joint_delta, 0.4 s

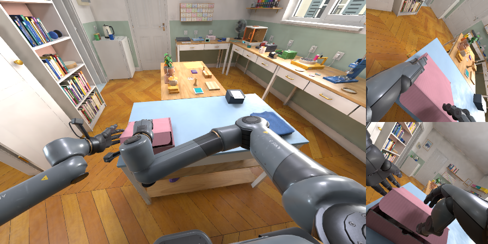R joints 69 27 -82 119 9 -100 100, 500 101 174, 41 2 -91, 91 3 41, 53, tips 17 9 124, 26 78 125, 6 79 124, -15 79 121. L joints 1 81 -23 135 44 -29 142, 534 178 164, 34 -91 -26, -67 -42 61, 22, tips 58 -103 74, 32 -129 104, 6 -153 102, -22 -144 97. Torso joints 579. Base. Head -9 43. Camera 132 -12 579, 72 -11 -68, -15 -99 0

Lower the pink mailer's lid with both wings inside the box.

R492497488491487509507493t500506500i500498500m500498500r500498500 L500500500500500500500501t501500500i500500499m500500500r500500500 B500500500 E499500
